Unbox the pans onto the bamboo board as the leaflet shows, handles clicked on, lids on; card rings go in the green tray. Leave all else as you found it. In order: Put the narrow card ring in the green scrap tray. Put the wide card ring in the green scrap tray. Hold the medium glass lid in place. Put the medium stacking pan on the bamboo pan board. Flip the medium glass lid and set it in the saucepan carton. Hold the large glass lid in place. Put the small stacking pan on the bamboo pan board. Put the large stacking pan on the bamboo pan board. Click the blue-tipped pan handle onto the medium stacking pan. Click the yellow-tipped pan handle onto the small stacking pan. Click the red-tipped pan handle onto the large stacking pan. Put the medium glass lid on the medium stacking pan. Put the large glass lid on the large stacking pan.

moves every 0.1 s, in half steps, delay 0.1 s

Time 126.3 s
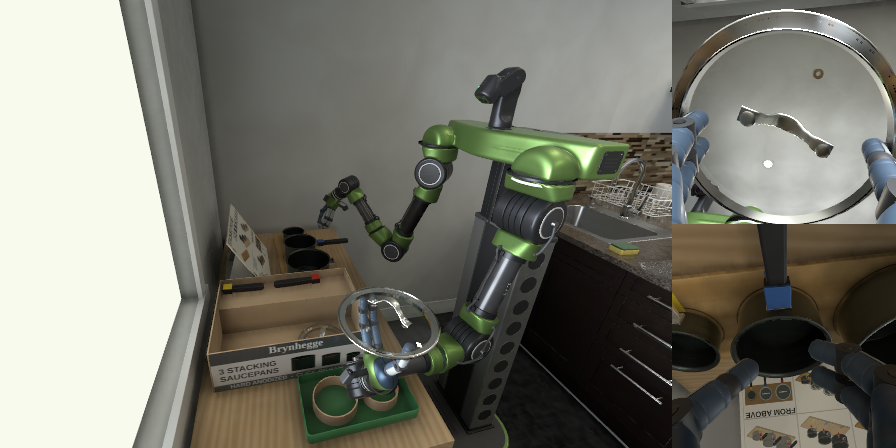C524 R487650585455587482530496405039t500471645i512528646m488528647e571660547 L527604362500400500541500409122t500572647i512433649m488432649e599661414

B500501501
B497505511
B492514528
B487523544
B483528554
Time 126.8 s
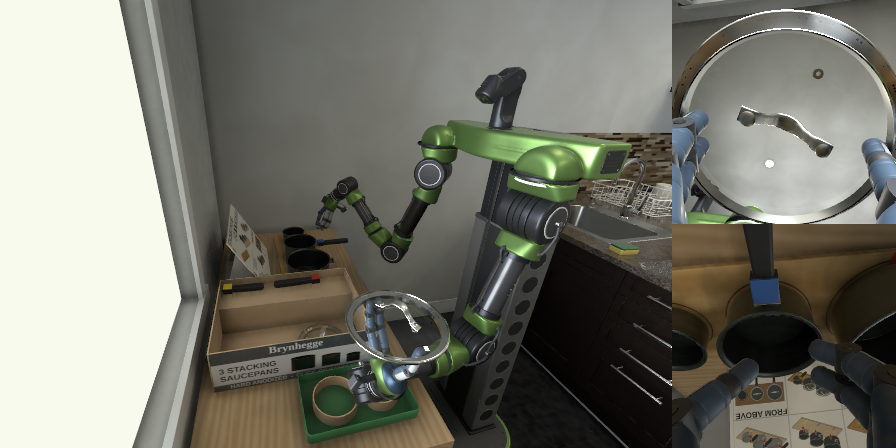C524 R484651578456587480534495406039t500471645i512528646m488528647e571660542 L533604357500400500545500411122t500572647i512433649m488432649e604661411

B482529557
B485526551
B489519538
B494510520
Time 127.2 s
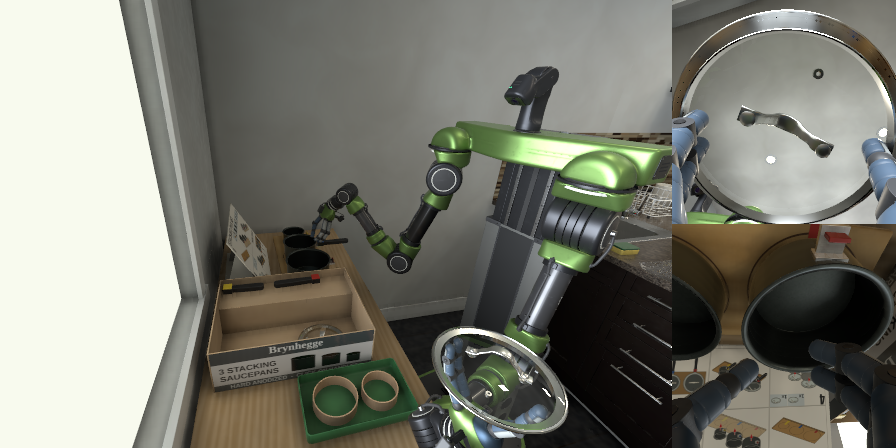C524 R483649542459587473549496413039t500471645i512528646m488528647e572661522 L568604332500400500559501419122t500572647i512433649m488432649e626661398

hold
hold
hold
hold
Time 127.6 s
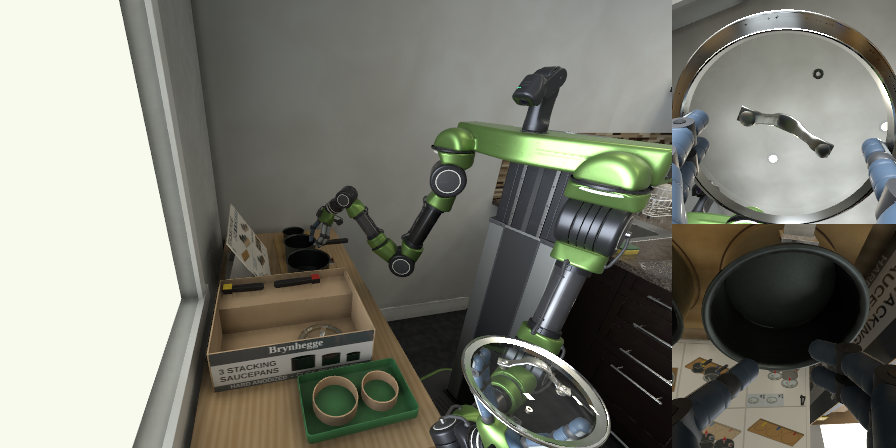C524 R482650536460587472552496414040t500471645i512528646m488528647e573660518 L573604329500400500562500421122t500572647i512433649m488432649e631661396

hold
R494496487500502500500
R478498471502504499500
R457498447503506497500
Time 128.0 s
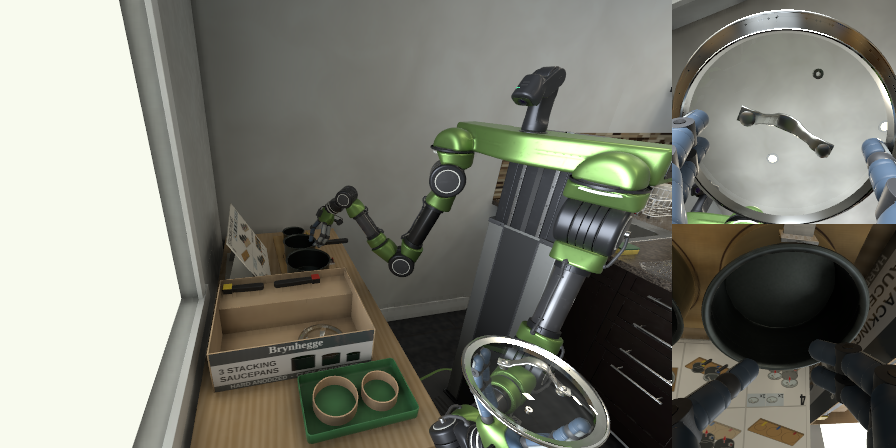C524 R482650534460587472551496414040t500471645i512528646m488528647e572660518 L574604329500400500562500421122t500572647i512433649m488432649e631661396

R443496425505508496500
R435492406503512495500
R433490391505514493500
R432488387505516493500 L503496500
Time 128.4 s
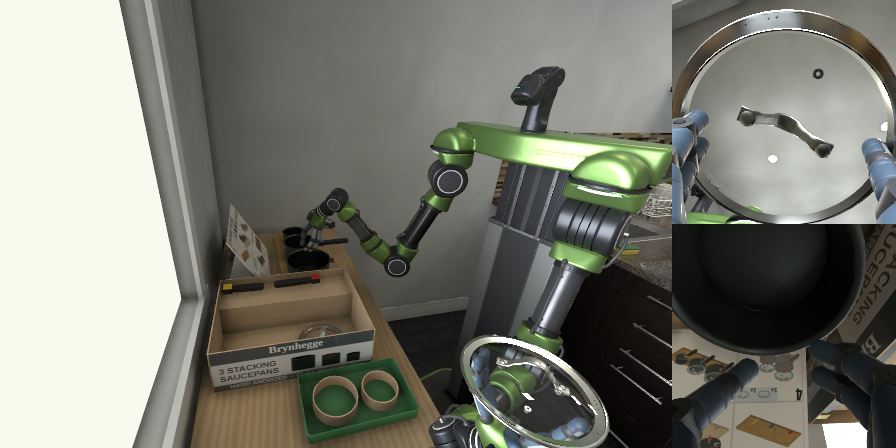C524 R472649523461589476547496412040t500471645i512528646m488528647e565658514 L574604329500400500562500421122t500572647i512433649m488432649e631661396

R429488387505518493500
R423488392505516493500
R417492397506516495500
R409496404506514495500
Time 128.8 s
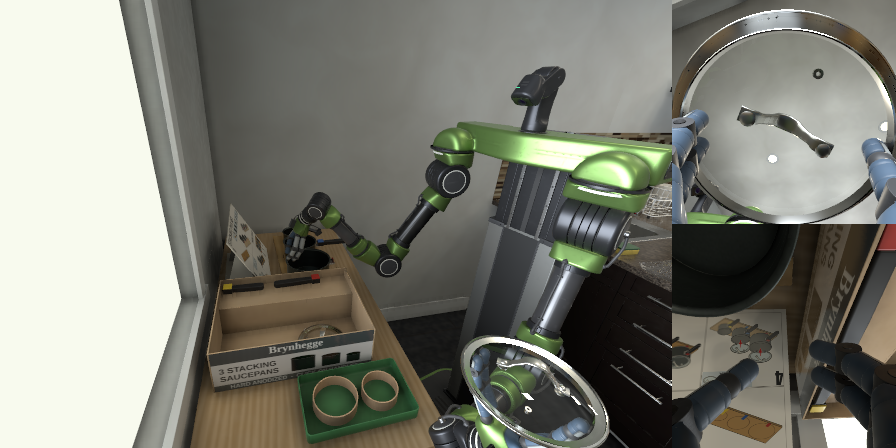C524 R459648502463591483537497407040t500471645i512528646m488528647e552652504 L574604329500400500562500421122t500572647i512433649m488432649e631661396

R405500411505512496500
R399502416503510497500
R397506423502508499500
R398506430502506499500
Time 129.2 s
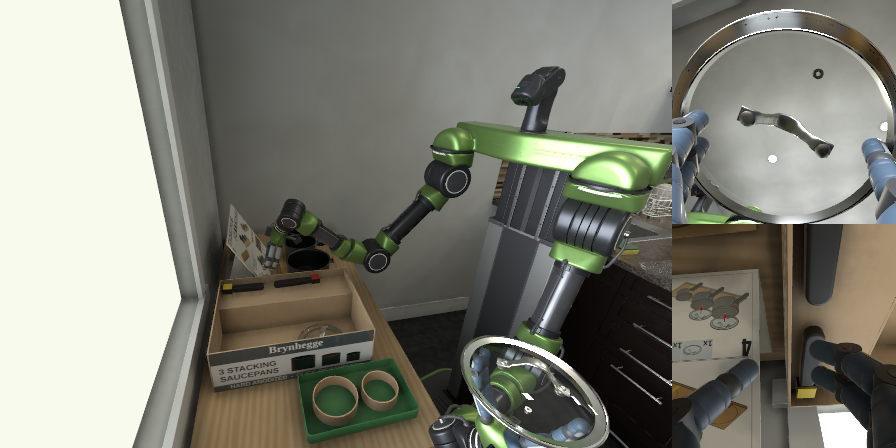C524 R441648485465593489529500404040t500471645i512528646m488528647e538640493 L574604329500400500562500421122t500572647i512433649m488432649e631661396

R405506439502506499500
R424504455
R450504469500502500500
R474500485
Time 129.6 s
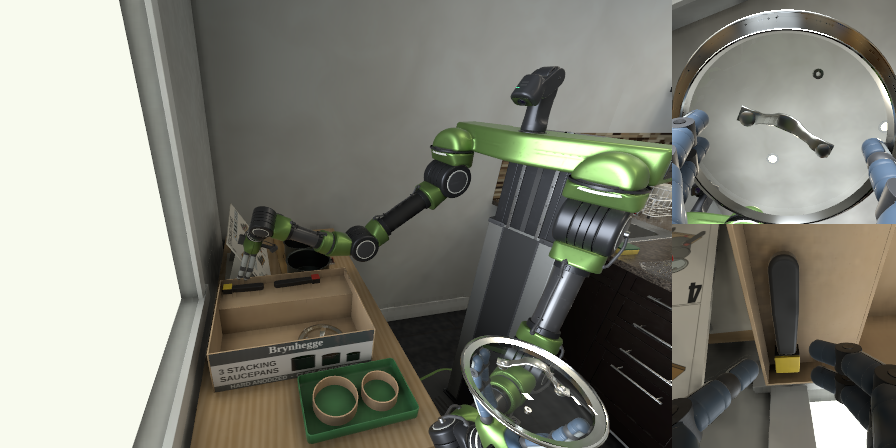C524 R424650473467594492525501403040t500471645i512528646m488528647e525623486 L574604328500400500562500421122t500572647i512433649m488432649e631661396

hold
hold
hold
hold
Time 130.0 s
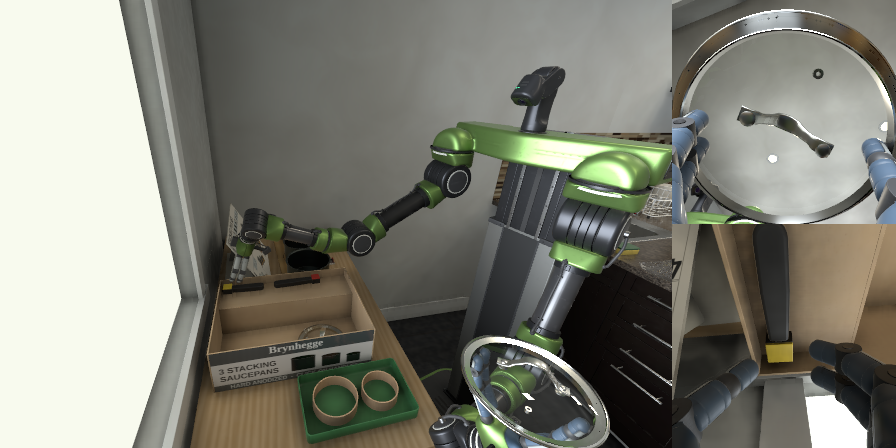C524 R420650471467594492525501403040t500471645i512528646m488528647e523619484 L574604329500400500562500421122t500572647i512433649m488432649e631661396

hold
hold
R501498504
hold
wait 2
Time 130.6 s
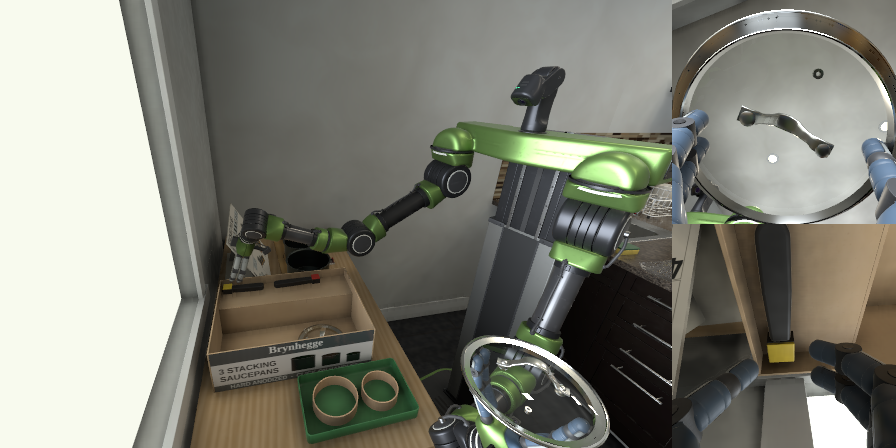C524 R420650471467594492525501403040t500471645i512528646m488528647e523619485 L574604329500400500562500421122t500572647i512433649m488432649e631661396

Rt500488500
Rt500470500
Rt500479502
Rt500478499
Rt500482498
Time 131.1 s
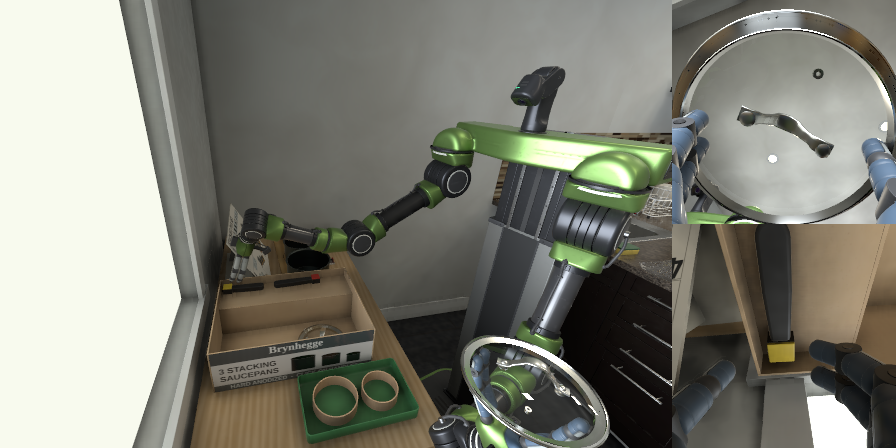C524 R420650471467594492525501403062t500449646i512528646m488528647e523619485 L574604329500400500562500421122t500572647i512433649m488432649e631661396

Rt500480496
Rt500480495
Rt500481493
Rt500484494
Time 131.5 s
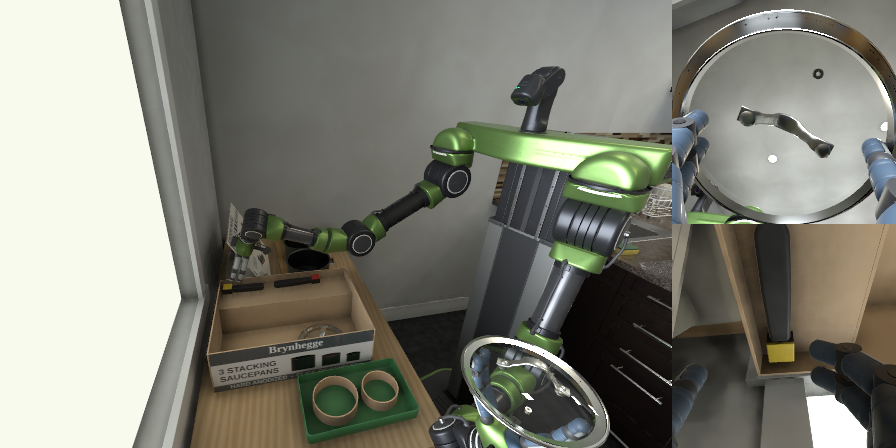C524 R420650471467594492525501403087t500424643i512528646m488528647e523619485 L574604329500400500562500421122t500572647i512433649m488432649e631661396

Rt500489496
Rt500495499
Rt500498500
Rt500497499
